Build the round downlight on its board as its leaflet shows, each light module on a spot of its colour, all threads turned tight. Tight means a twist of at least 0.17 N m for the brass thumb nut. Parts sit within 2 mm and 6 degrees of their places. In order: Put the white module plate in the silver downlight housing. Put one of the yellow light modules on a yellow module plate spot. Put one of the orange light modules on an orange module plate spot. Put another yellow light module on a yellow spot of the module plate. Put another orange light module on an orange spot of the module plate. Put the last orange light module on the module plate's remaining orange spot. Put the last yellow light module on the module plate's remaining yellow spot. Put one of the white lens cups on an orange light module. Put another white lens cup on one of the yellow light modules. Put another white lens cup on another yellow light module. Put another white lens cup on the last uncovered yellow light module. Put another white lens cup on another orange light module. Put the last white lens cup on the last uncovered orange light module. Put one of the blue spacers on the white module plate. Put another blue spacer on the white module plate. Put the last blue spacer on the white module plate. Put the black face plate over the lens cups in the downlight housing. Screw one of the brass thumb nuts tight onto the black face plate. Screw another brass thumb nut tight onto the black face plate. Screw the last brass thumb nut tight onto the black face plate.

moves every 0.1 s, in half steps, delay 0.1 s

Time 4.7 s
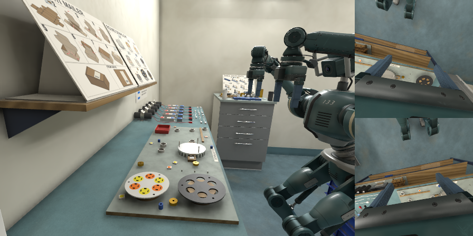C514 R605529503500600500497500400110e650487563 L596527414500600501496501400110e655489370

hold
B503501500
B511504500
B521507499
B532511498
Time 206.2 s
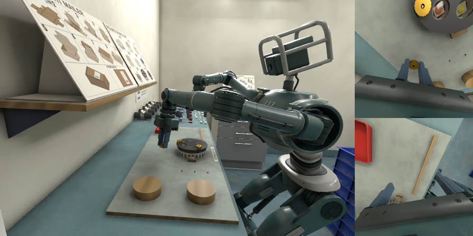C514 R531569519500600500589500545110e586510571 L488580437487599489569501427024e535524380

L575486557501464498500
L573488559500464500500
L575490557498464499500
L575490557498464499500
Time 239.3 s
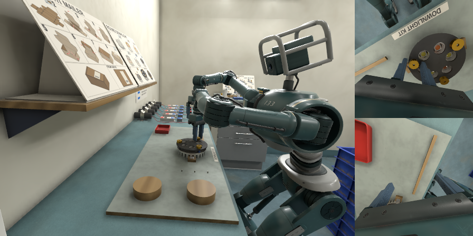C514 R531569519500600500589500545110e586510571 L528583468500600500431500428034e533532393

L501470496
L502456483
L504448469500500500540
L509450444500500500540
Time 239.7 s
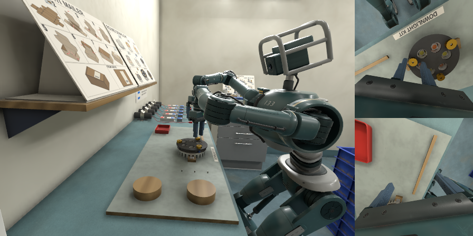C514 R531569520500600499589500545110e586510571 L528577466500600500431500428034e533529391

L511454424500500500540
L511462411500500500540e518480415
L514468406498500499540
L514474406498500499540
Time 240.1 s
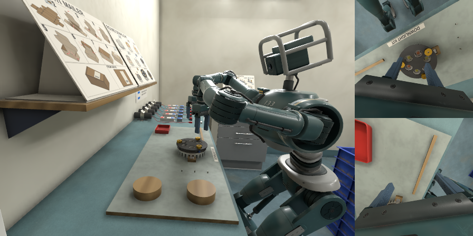C514 R531569519500600499589500545110e586510571 L530567451499600501431500428062e536524377

L514478406498500499539
L515484404
L514488408
L512494420
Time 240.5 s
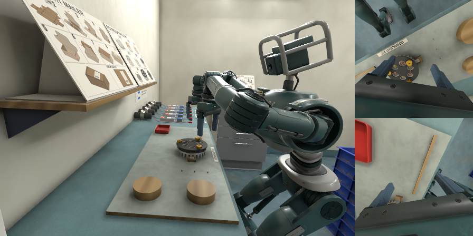C514 R531569519500600499589500545110e586510571 L534562430499600500431500428098e543524357

L510500431e540508439
L507506450e532506454
L505508467500500500500
L502506486
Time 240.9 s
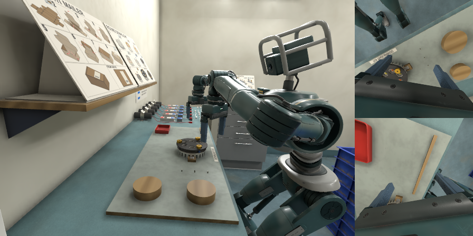C514 R531569519500600499589500545110e586510571 L536562415499600500431500428110e551527344

hold
L500500500
hold
hold
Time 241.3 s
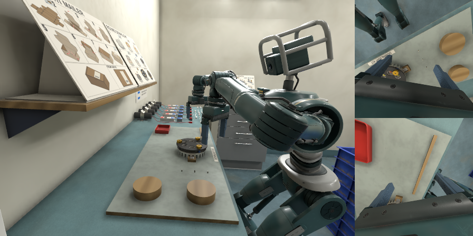C514 R531569519500600499589500545110e586510571 L536563413500600500431500428110e553527342

hold
hold
hold
hold
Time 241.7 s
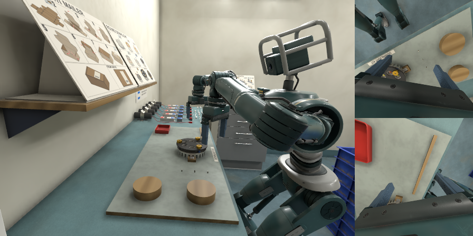C514 R531569519500600500589500545110e586510571 L536563413500600500431500428110e553527342

hold
hold
hold
hold
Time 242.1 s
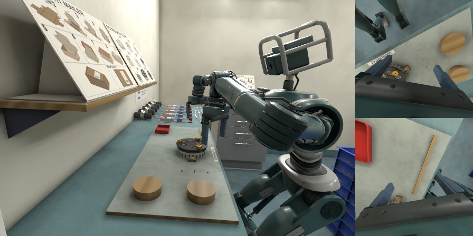C514 R531569519500600500589500545110e586510571 L536563413500600500431500428110e553527342

done
